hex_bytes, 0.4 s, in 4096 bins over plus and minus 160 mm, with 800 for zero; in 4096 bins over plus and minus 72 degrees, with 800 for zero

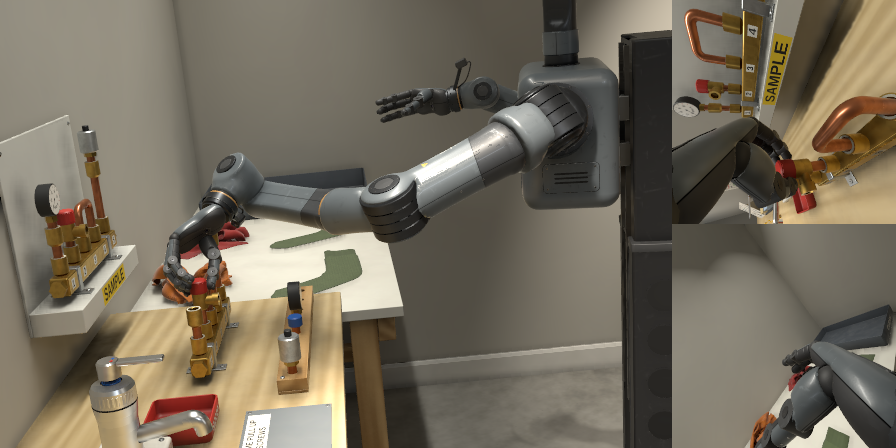R 115 255 2025, -88 21 -42, -44 -5 90, 96, tips 17 -13 122, 29 106 123, 6 107 125, -18 107 121. L -282 436 1355, 17 73 -66, 97 1 26, 23, tips 16 -28 123, 25 -67 124, 6 -67 125, -14 -61 121. Base. Camera 579, -3 25 97, 99 10 0

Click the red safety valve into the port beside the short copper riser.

8008008008008008000008008008008008008008008008008008008008B88088F37D57FD807F018396D47257F38B87A080087F7CA800800800800800800
